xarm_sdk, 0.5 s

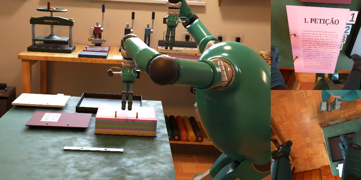R 309 -226 280, 0 0 -100, 0 100 0, 126, tips 0 -75 146, 12 74 147, -12 74 147. L 401 276 106, 1 1 -100, 22 -98 -1, 126, tips 0 98 129, 12 -97 132, -12 -97 132. Base. Camera 69 1699 538, 20 -95 -25, -97 -22 5
right.set_servo_cartesian([308.5, -226.3, 280.4, 179.9, 0.1, -179.9])
right.set_gripper_position(850)
right.move_thumb(0.0, -74.9, 145.6)
right.move_index(11.5, 73.6, 146.7)
right.move_middle(-11.5, 73.6, 146.7)
left.set_servo_cartesian([401.0, 276.1, 105.9, -179.7, -0.9, 12.7])
left.set_gripper_position(850)
left.move_thumb(0.0, 97.8, 129.2)
left.move_index(11.5, -97.1, 131.9)
left.move_middle(-11.5, -97.1, 132.1)
base.move(0.0, 0.0, 0.0)

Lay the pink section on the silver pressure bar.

right.set_servo_cartesian([308.6, -226.0, 280.4, 179.9, 0.1, -179.9])
left.set_servo_cartesian([400.7, 275.8, 87.8, -179.7, -0.8, 12.7])
left.move_thumb(0.0, 98.1, 129.1)
left.move_index(11.5, -98.1, 132.0)
left.move_middle(-11.5, -97.4, 131.8)
